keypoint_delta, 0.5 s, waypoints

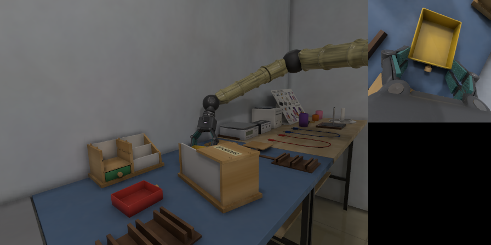R 77 277 916, -25 87 -42, -87 0 50, 92. Base. Camera 306, -1 16 99, 100 5 0

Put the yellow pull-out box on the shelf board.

R486425468484503506514509519 B500500500
